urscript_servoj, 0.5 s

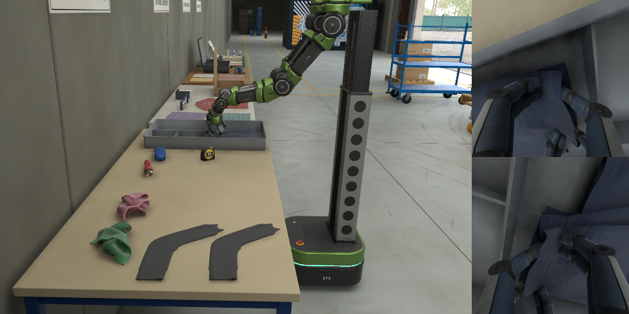R joints -11 28 52 16 -47 160, 658 -76 866, -9 4 -99, -90 -43 7, 20, tips 0 -17 143, 12 21 145, -12 19 145. L joints -15 31 48 12 -44 168, 658 39 866, -10 -4 -99, 92 -40 -7, 19, tips 0 16 143, 12 -21 145, -12 -19 145. Torso joints 760. Base. Camera 528 2371 1556, 1 -95 -32, -100 -1 2
servoj([-0.1966, 0.4966, 0.9024, 0.2802, -0.8119, 2.7887]) # right
rq_move(215) # right
set_thumb([0.000, -0.017, 0.143]) # right
set_index([0.012, 0.021, 0.145]) # right
set_middle([-0.012, 0.019, 0.145]) # right
servoj([-0.2646, 0.5323, 0.8431, 0.2061, -0.7691, 2.9255]) # left
rq_move(216) # left
set_thumb([0.000, 0.016, 0.143]) # left
set_index([0.012, -0.021, 0.145]) # left
set_middle([-0.012, -0.019, 0.145]) # left
set_torso([0.760])
set_base([0.000, 0.000, 0.0000])

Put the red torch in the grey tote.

servoj([-0.1678, 0.4474, 1.0730, 0.3268, -0.9305, 2.7363]) # right
rq_move(196) # right
set_thumb([0.000, -0.025, 0.146]) # right
set_index([0.012, 0.024, 0.147]) # right
set_middle([-0.012, 0.024, 0.147]) # right
servoj([-0.2348, 0.4730, 1.0310, 0.2811, -0.8905, 2.8232]) # left
rq_move(190) # left
set_thumb([0.000, 0.027, 0.146]) # left
set_index([0.012, -0.026, 0.147]) # left
set_middle([-0.012, -0.026, 0.147]) # left
